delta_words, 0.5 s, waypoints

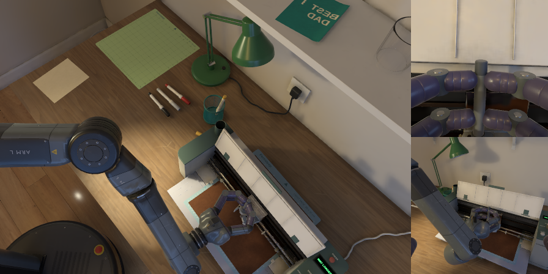R -72 717 -92, 44 23 87, 89 -3 -45, 151, tips 22 -87 176, 22 87 176, -22 87 176, -22 -87 176. L 168 989 259, 82 -2 57, 57 -2 -82, 6, tips 22 13 154, 22 -12 155, -22 -13 155, -22 13 155. Camera 1122, 3 90 44, 100 -3 0

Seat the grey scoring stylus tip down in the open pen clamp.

R right 0 L right 0 open 4t500503500i500498500m500498500r500502500
